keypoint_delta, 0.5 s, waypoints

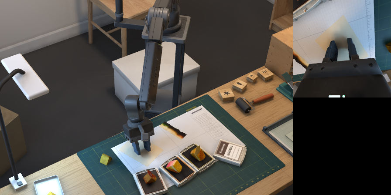R 0 1335 1192, 16 93 -33, -89 0 -45, 30. Camera 2117, 1 67 74, 100 -1 0

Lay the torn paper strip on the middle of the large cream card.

R544462539514502522508502497
